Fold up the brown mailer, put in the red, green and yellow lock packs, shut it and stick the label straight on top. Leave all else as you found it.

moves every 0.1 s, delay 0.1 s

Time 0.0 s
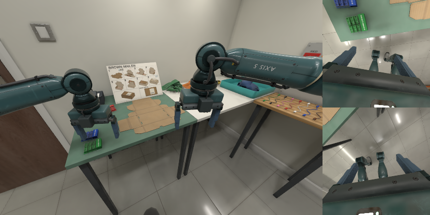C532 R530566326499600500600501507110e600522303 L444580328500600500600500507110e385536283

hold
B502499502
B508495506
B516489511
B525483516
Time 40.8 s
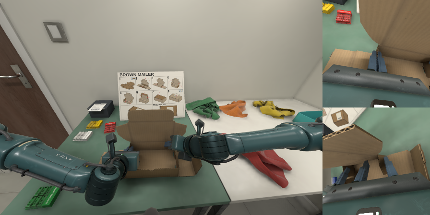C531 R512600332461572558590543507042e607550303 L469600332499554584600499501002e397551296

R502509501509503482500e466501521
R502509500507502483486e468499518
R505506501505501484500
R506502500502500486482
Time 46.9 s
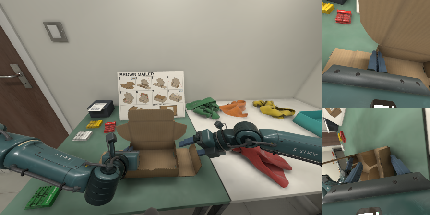C531 R528600328432568526571571502080e629553275 L469600332500554584600499501002e397551296

R501504498498498489500e493495514
R502507496496495480472e487492526
R503507496495495475500
R505507496494497475474
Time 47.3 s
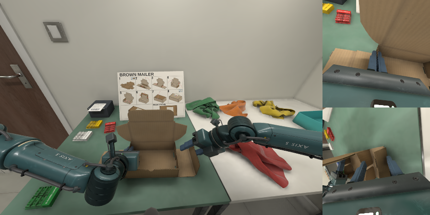C531 R528602327446581521583555503054e626551280 L469600332500554584600499500002e397551296

R507506496495498476500
R508506496496498479475
R509505496497499486500
R509503495498500493476
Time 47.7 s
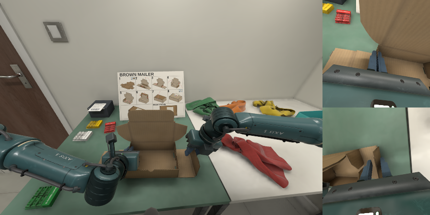C531 R532604325474596514597526503020e617548293 L469600331500554584600499500002e397551296

R506502496
hold
hold
R498500499
R498499499500499499500
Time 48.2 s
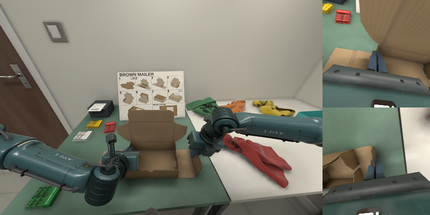C531 R534605324478597513598522502003e617548293 L469600331500554584600499500002e397551296

R497496499500499496500
R494491500501498488500
R491485499501498481500
R488483499501498477500
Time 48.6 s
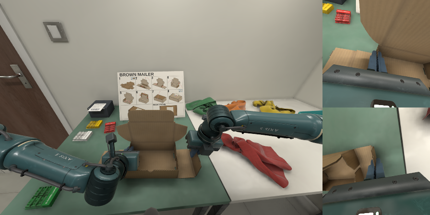C531 R533603324487598513599512501002e613546298 L469600332500554584600499500002e397551296

R486483499501498476500e448475534
R484484499501498476500e442471529
R482486499501498476500e438466522
R481488499502498476500e434464515
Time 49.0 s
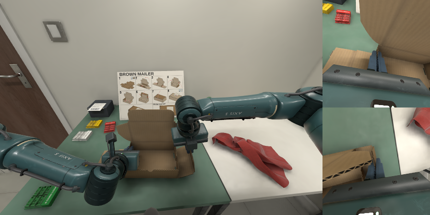C531 R529595324524596513597476501003e590535313 L469600331500554584600499500002e397550296

R482491499502498479500e438466506
R488495499501498487500e461479501
R494498500
hold
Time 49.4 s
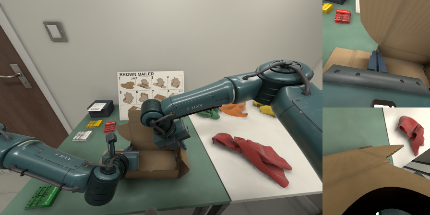C531 R523592324551585514586448501003e567523317 L469600331501554584600499500002e397551296

hold
R492497500500500498500e487493499
R486495500500503495500e473486497
R483495500500503494500e467484495
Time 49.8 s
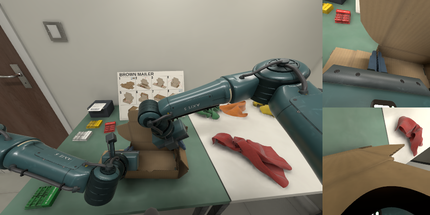C531 R521591323552584514585447500002e564522316 L469600331500554584600499500002e397551296

R484497500500502496500e471486494
R489498501500501498500e483492496
Re494497498
hold
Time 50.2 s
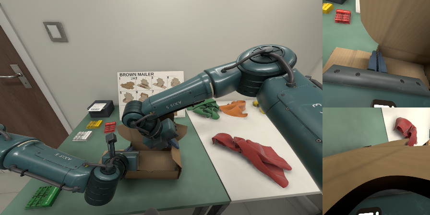C531 R516590323559580513580441498002e552516314 L469600332501554584600499500002e397551296

R499500501500500503514
R501499499500500511500
R504498498500500521527
R511500499500500528500
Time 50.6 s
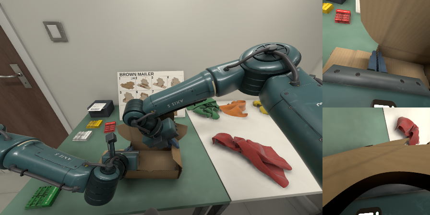C531 R516589323554583513584446498012e556515314 L469600331501554584600499500002e397551296

R515502500501500532523
R517505502502500533500
R518508503504500532520
R516511504505500532500e577530463
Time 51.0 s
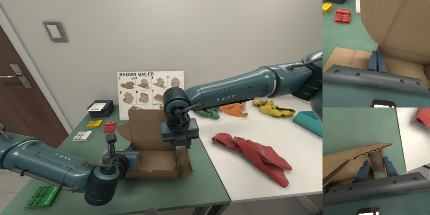C531 R521590323512598515599489498044e588519309 L469600331501554584600499500002e397551296

R513512504505500530500
R508508502503500519500
R503503501
hold
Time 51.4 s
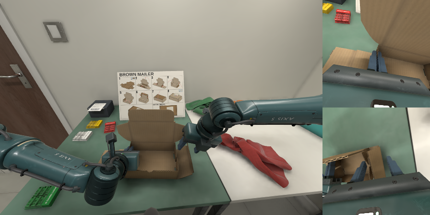C531 R527594324472594522596529498058e614531295 L469600332500554584600499500002e397551296

hold
R499508504504503510514
R497515508509505521522
R493513509512506525500
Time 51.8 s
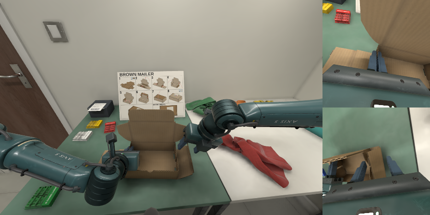C531 R527595324467591524594535498059e617533292 L470600331501554584600499500002e397551296

R487505509513507524500
R484496507511507521500
R485489506509507516500
R486485505507506508500
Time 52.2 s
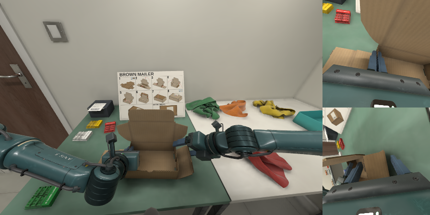C531 R522597327442569543576565498080e624545283 L469600331500554584600499500002e397551296

R486485503505504503500
R486489502
R486493502501501500497
R487496502
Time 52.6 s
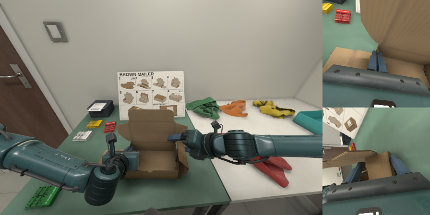C531 R516591328440561551570571499080e622547287 L469600331500554584600499500002e397551296

R488498501500500499486
R493504501500500497500e492495511
R498509501500500495490e493496509
R499514501500500495490
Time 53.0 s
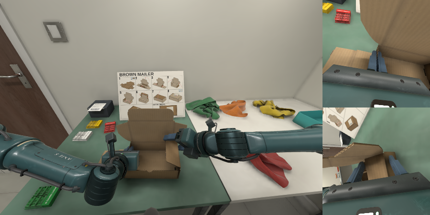C531 R512591329442563552573569498070e617546293 L469600331500554584600499500002e397551296

R499518501501501495490
R497521501502502491490
R494518501503503487490
R493513500505503485490
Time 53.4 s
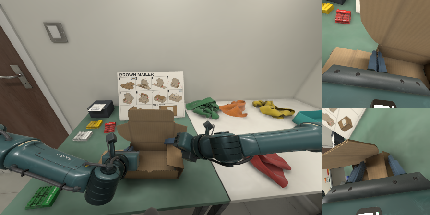C531 R513596329452568555581558498065e613546298 L469600332500554584600499501002e397551296

R495513500506503484490
R497514500507504483490
R499514500508503482483
R499513499507502482500
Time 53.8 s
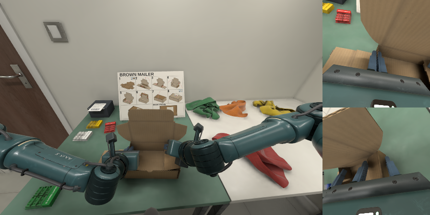C531 R512600329474572565593536498047e598545310 L469600332500555584600499501002e397551296

R499512499505501483490e462498516
R502509499502500484484
R503506500499499487490
R505503500498499491490
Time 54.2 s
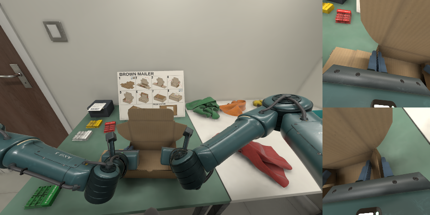C531 R513602329495569572599510497027e583543317 L469599332500555584600499501002e397550296

R507501499498499494490
R507500500499500496490
R505500501499501498490
R504501501499501498490
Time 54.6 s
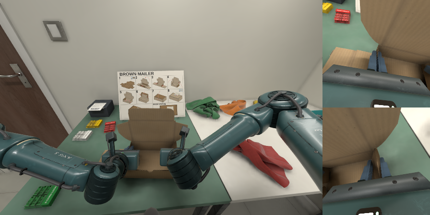C531 R515602328500570571600501498022e580541317 L470599331501555584600499500002e397550296

R503501501500500498490
hold
R503501501500501499500
hold
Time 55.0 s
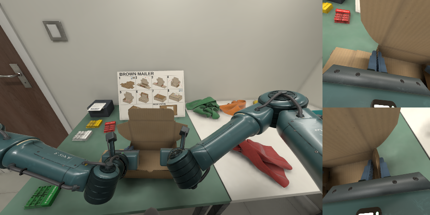C531 R515602328501570571600501498020e580541317 L469600331501555584600499500002e397550296

hold
hold
hold
hold
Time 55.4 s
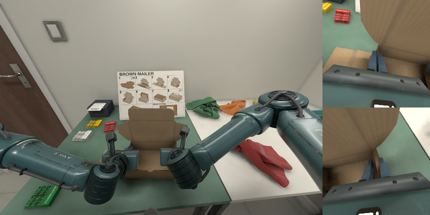C531 R515602328501570571600501498018e581541317 L469600331501555584600499500002e397550296

hold
R502501501500500499490
hold
hold
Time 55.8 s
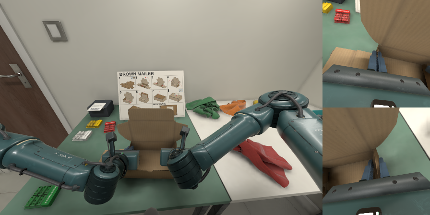C531 R515602328501570571600501498017e581541317 L469600331501555584600499500002e397550296

hold
hold
hold
hold
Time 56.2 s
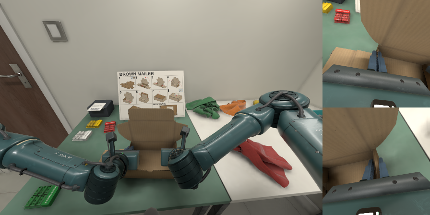C531 R515602328501570571600501498015e581541317 L469600332501555584600499500002e397550296

hold
hold
hold
hold
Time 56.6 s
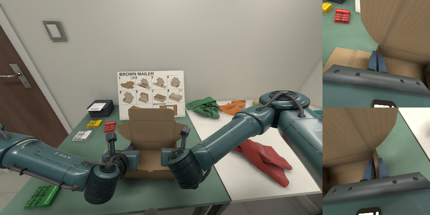C531 R515602328501570571600501498014e581541317 L469600332501555584600499500002e397550296

hold
hold
hold
hold
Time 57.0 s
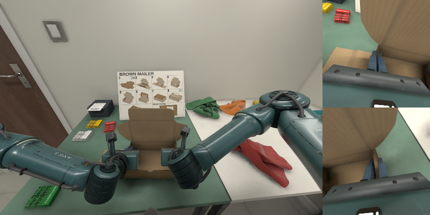C531 R515602328501570571600501498013e581541317 L469600332501555584600499500002e397550296

hold
hold
hold
hold
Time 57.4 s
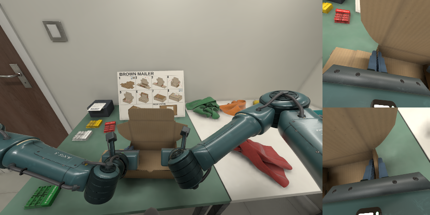C531 R516602328501570571600501498013e581541317 L469600332501555584600499500002e397550296

hold
hold
hold
hold
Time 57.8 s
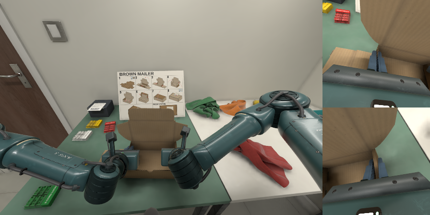C531 R516602328501570571600500498012e581541317 L469600332501555584600499500002e397550296

hold
hold
hold
hold
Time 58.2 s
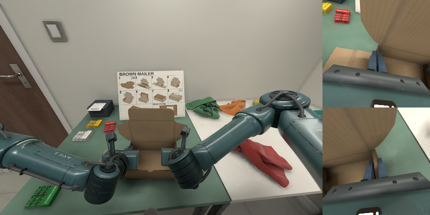C531 R516602328501570571600500498012e581541317 L469600332501555584600499500002e397550296

hold
R499509501 L499505501498500501505
R500517501 L499501501
R500522501499501499500
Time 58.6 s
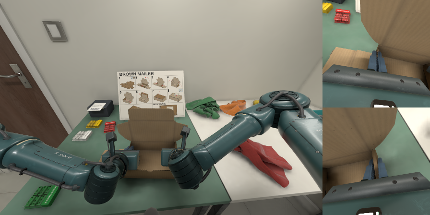C531 R516603328501570571600501498012e581542317 L469600332501555584600499500002e397550296

R500525501
R500522502
L500500502500500501500
hold
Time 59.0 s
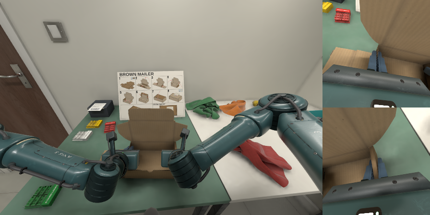C531 R516606328501573569600501497011e582543317 L469600332500556583600499500002e397550296

hold
R500518502503500499495
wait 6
R500518503503500498509
hold
hold
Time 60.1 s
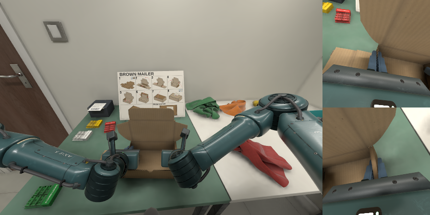C531 R516606328501573568600501497011e582543317 L469600332500556583600500500002e397550296

R500516503505500499500
hold
hold
L500501501
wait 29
R500507503505500499490
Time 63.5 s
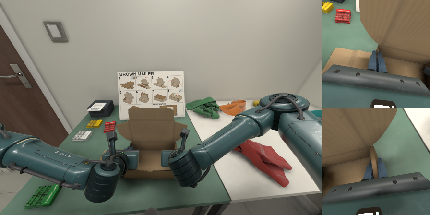C531 R516606328501574567600501498011e582543317 L469600332500556583600500500002e397550296

R500499503
R500498503
R499499503505500499500
hold
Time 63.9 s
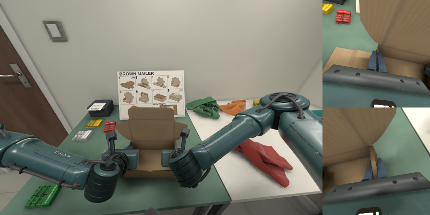C531 R516605328501573568600501498009e582542317 L469599332500555583600500500002e397550296

hold
hold
R500506502
R500511502
R500516502
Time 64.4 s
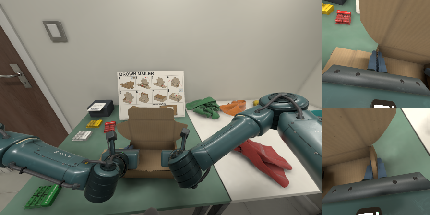C531 R516606328501573568600501498009e582543317 L469599332500555583600500500002e397550296

R500519502
hold
hold
hold
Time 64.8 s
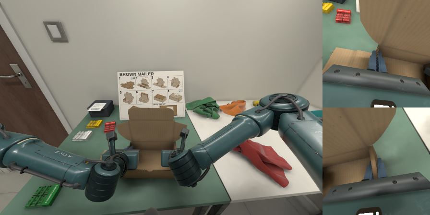C531 R516606328501574568600501498009e582543317 L469600332499556583600500501002e397550296

R501518502505501499509
hold
hold
hold
hold
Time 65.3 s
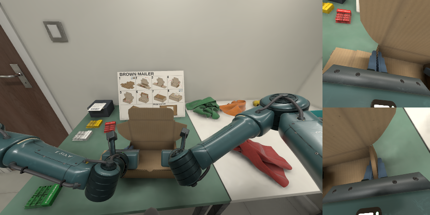C531 R516606328500574567600501498010e582543317 L469600332499556583600500501002e397550296

hold
hold
R501517502
hold
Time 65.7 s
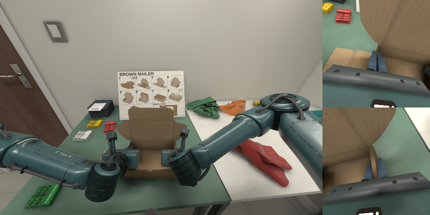C531 R516606328500574567600501498010e582543317 L469600332499556583600500501002e397550296

hold
R501514502506501498490 L500501501500500500490
R501511502 L500501501500500500523
R501510502
hold
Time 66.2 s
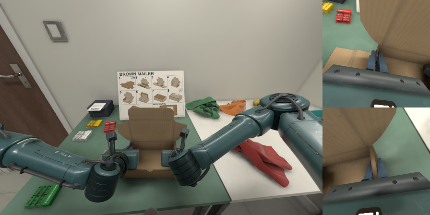C531 R516606328501574567600501498009e582543317 L469599332499556583600500501011e397550296

hold
hold
L499501500
L499500500
L500495499
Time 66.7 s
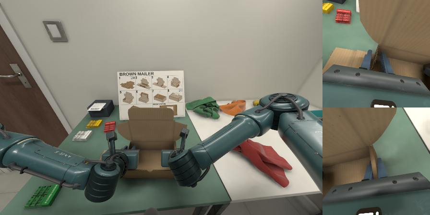C531 R516606328501574567600501498009e582543317 L469599332499556583600500501025e397550296

L500490498498500500530
L499489497490500500500
Re491508504 L498490496481500500500e493477494
L498491495477500500500
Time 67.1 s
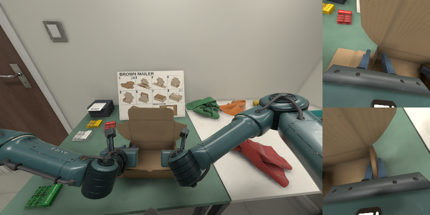C531 R516606328501574567600501498009e582543317 L469596330499561580600500500037e396547295

L499491495476500500500
R501511502505501499500 L498493494476500500500
L495494494477500499500
L483496490477500498500
